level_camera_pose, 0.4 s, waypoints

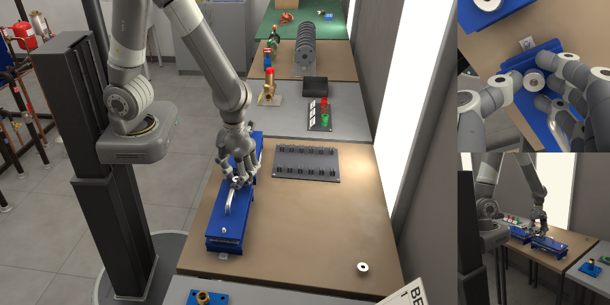R -14 698 855, 0 100 0, 79 0 -62, 28, tips 0 -25 176, 30 11 175, 0 26 178, -30 12 175. Base. Camera 1647, -3 58 82, 100 5 0
R496675464500600500579500438028t500500500i500500500m500500500r500500500 B500500500

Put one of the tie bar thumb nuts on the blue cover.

R497674464500600500600500507034t500495499i500515502m500501500r500514502
